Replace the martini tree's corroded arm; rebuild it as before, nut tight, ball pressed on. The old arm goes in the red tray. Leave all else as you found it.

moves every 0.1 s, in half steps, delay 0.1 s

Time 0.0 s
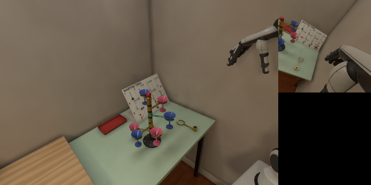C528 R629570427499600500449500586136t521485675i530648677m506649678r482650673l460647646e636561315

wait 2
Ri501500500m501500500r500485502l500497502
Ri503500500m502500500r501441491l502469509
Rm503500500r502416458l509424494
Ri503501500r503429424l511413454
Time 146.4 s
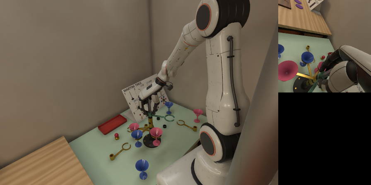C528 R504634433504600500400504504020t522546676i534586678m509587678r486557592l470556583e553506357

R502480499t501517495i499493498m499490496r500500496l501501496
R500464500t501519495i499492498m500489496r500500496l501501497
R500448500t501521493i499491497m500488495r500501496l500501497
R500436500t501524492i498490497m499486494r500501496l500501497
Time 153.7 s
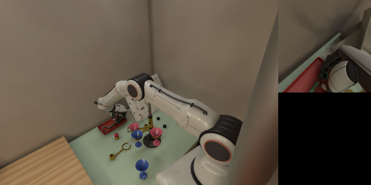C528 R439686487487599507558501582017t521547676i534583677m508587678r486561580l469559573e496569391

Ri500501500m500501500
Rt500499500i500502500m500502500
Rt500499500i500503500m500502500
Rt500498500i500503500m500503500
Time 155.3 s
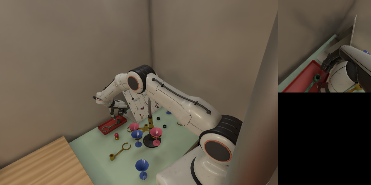C528 R441673483488599508561501579040t521536676i533597678m509597677r486558593l469557583e498559389

R542428430496526497500l501499501
R545432429496528497500
R552438434495528498500
R567448440494532496500
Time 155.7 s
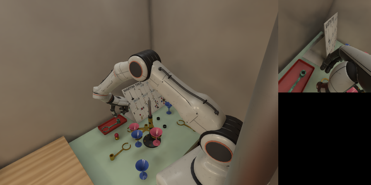C528 R450658468489599510576502566040t521536676i533596678m509597677r486557594l470556584e502542380

R582464453494534496500
R596484468495532498500
R605502486493532499500
R607516501493530499500
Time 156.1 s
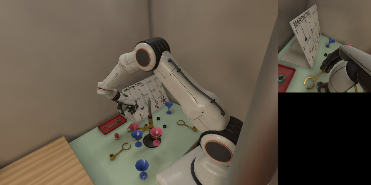C528 R468652460491599509589504546040t521536676i533596678m509597677r486557594l470556584e509531376

R607524510495528498500
R604526511496526497500
R602526512496526497500
R604528511496526497500
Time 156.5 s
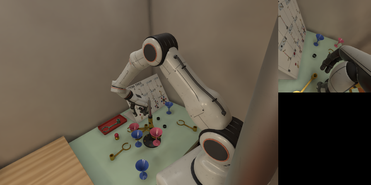C528 R490657462493599507596505527040t521536676i533597678m509597677r486557594l470556584e516529380

R602528512497526499500
R601528510497526499500
R603528510497526499500
R602528508497526499500
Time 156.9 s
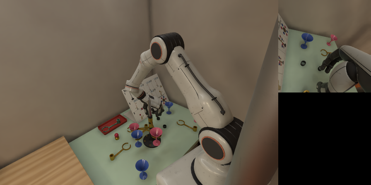C528 R512663465494600506600505507040t521536676i533597678m509597677r486557594l470556584e523530387

R602526503497526499500
R601524497497526499500
R603524492499526498500
R603524487499526498500
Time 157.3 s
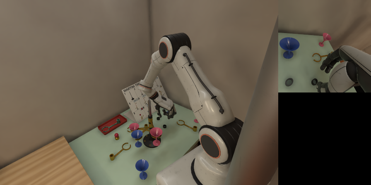C528 R534669466495600505599506487040t521536676i533597678m509597677r486557594l470556584e532532393

R600522482497526499500
R599522478497526499500
R600522473497528499500
R596520468498526501500
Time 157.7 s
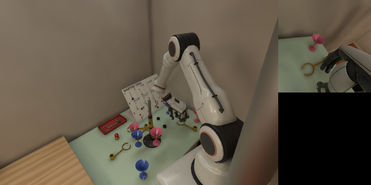C528 R556675463496600504594506468040t521536676i533597678m509597677r486557594l470556584e541533397

R593518463498526501500
R593516458497526499500
R580512463499522498500
R558510469499516498500
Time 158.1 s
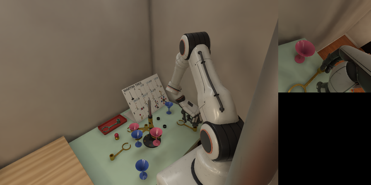C528 R577679455495600503586506450040t521536676i533597678m509597677r486557594l470556584e552534400

R532504480499508498500
R513500491499504498500
hold
hold
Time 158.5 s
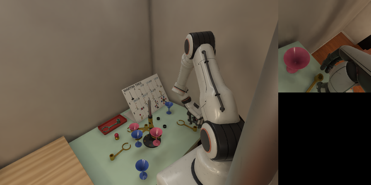C528 R584680452495600504583506445040t521536676i533597678m509597677r486557594l470556584e557533400

hold
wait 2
R497500499
hold
R498498496
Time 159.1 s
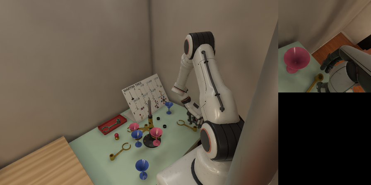C528 R583681452496600503583505445040t521536676i533597678m509597677r486557594l470556584e557534400

hold
hold
R501518497
R501536497500498500500
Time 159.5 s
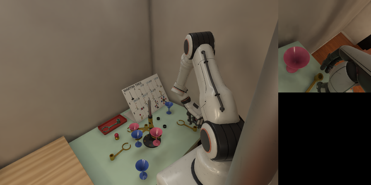C528 R583680452496600503583505445040t521536676i533597678m509597677r486557594l470556584e557534400

R501540497
R501528497
R501514497
hold
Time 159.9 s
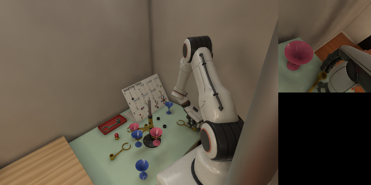C528 R583688452496600503584505445040t521536676i533597678m509597677r486557594l470556584e557538404

hold
hold
Rt500505500i500494500m500495500
Rt500511500i500489500m500490500
Rt500511500i500488500m500489500
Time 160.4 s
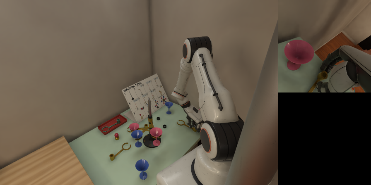C528 R583689452496600503584505445035t521538676i533594678m509595678r486557594l470556584e557539404

Rt500511500i500494500m500489500
Rt500499500m499500500
R499498498t501508497i499496498m499497498r500500498l500500499
Rt502517494i499491497m499494496r500500496l500500496
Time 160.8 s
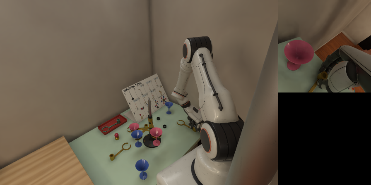C528 R583689452496600503584505445022t521544677i534586679m509588678r486557594l470556584e557539404

Rt502521493i499491497m500491496r500500496l501501496
R501488497m500491496r500500496l501501496
R501468497t501520494i498491497m500489496r500500496l501501497
R495446498500496500500r500500496l501501497
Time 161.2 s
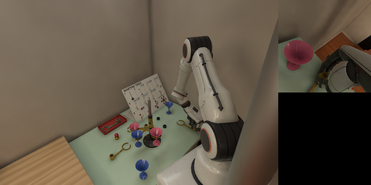C528 R583687452496600503584505445017t522547676i534584677m509588677r486557589l470557580e557538404

R487426497501486502500i498491497r500501496l500501497
R479424495500476500500t501522493i498490497m499488495r500501496l500501497
R471436492500468500500r499501496l500501497
R467452492500464500500r499501496l500501497
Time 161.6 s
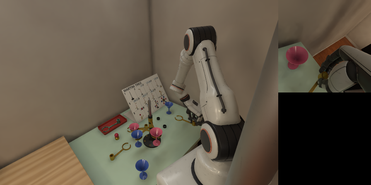C528 R580673451495600503590505457017t522548676i534583678m508588677r486558584l470558576e555528395

R466454490500462500500
R467454492500462500500t501521493r500502498l500501498
R467452492501462502500
R467454492501464502500
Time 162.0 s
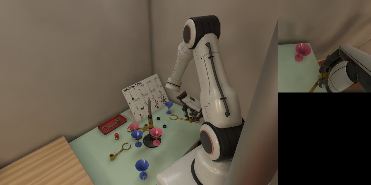C528 R573663449495600501599505484016t522548676i534583678m508588677r486559581l469559573e552519384

R469454491500462500500r499502499
R466452490500462500500
R466452490501464502500
R467454492501464502500
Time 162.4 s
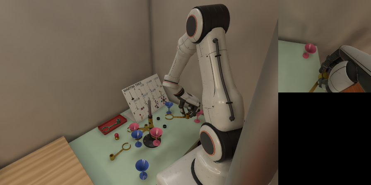C528 R565653447495600500599505513016t522548676i534583678m508588677r485561580l469560572e551512372

R469454491500462500500
R467452492500462500500
R467454492501464502500t500521493
R467454492501462502500
